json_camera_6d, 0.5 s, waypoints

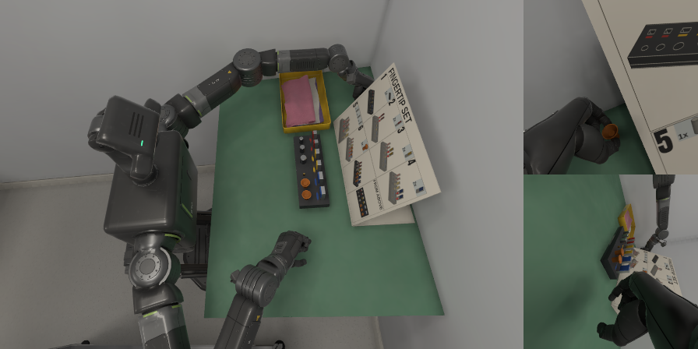R 118 220 728, 68 36 63, 7 -90 44, 25, tips 15 19 125, 15 75 126, 6 43 74, -10 40 66, -21 40 59. L 392 -272 984, 17 65 74, -98 17 8, 1, tips 15 -36 123, 16 -60 124, 7 -44 63, -10 -42 56, -22 -42 51. Base. Camera 846, -14 -44 -89
{"right": {"position": [0.118, 0.220, 0.728], "rotation": [-0.727, 0.256, 0.637, 0.068, -0.897, 0.438], "gripper": 0.025, "thumb": [0.015, 0.019, 0.125], "index": [0.015, 0.075, 0.126], "middle": [0.006, 0.043, 0.074], "ring": [-0.010, 0.040, 0.066], "little": [-0.021, 0.040, 0.059]}, "left": {"position": [0.392, -0.272, 0.984], "rotation": [0.070, 0.740, -0.669, -0.983, 0.165, 0.080], "gripper": 0.001, "thumb": [0.015, -0.036, 0.123], "index": [0.016, -0.060, 0.124], "middle": [0.007, -0.044, 0.063], "ring": [-0.010, -0.042, 0.056], "little": [-0.022, -0.042, 0.051]}, "base": [0.000, 0.000, 0.000]}

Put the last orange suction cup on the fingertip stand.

{"right": {"position": [0.118, 0.220, 0.728], "rotation": [-0.727, 0.256, 0.637, 0.068, -0.896, 0.438], "gripper": 0.026, "thumb": [0.015, 0.019, 0.125], "index": [0.015, 0.075, 0.126], "middle": [0.006, 0.043, 0.075], "ring": [-0.010, 0.040, 0.066], "little": [-0.022, 0.040, 0.059]}, "left": {"position": [0.332, -0.298, 0.951], "rotation": [0.098, 0.731, -0.675, -0.980, 0.190, 0.062], "gripper": 0.000, "thumb": [0.016, -0.045, 0.120], "index": [0.017, -0.052, 0.122], "middle": [0.007, -0.044, 0.063], "ring": [-0.010, -0.042, 0.057], "little": [-0.022, -0.042, 0.051]}, "base": [0.000, 0.000, 0.000]}
